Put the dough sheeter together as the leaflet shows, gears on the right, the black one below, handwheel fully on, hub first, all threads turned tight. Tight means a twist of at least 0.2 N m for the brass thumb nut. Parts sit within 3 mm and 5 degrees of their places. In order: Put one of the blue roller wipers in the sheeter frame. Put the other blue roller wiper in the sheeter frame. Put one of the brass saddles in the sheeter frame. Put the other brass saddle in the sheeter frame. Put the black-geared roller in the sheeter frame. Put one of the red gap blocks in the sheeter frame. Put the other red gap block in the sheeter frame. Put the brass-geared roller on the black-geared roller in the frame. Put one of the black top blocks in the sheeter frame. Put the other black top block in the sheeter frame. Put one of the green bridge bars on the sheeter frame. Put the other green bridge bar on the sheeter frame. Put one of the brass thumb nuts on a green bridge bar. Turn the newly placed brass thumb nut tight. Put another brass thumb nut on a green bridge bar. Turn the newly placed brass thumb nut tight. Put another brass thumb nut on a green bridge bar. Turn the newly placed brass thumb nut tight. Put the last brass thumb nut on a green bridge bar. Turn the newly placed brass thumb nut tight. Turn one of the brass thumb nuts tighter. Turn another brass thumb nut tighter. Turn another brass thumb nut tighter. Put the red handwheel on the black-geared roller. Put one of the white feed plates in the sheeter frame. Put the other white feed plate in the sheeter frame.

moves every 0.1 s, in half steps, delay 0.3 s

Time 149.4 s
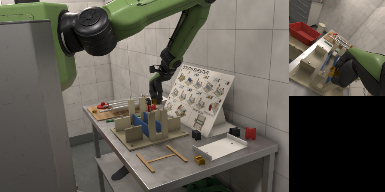C516 R509582517497600501460498592019t515530624i521564625m504564625r488559621e544478457

hold
R495502505
hold
R495504505
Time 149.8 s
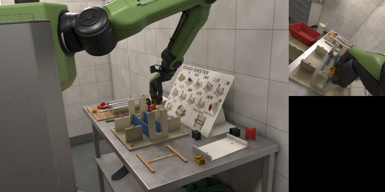C516 R509582517496600500460498592019t515530624i521564625m504564625r488559621e544478456

R497514505e502514498
R497530505e502530498
R497542505e502542498
R497542507e502542498
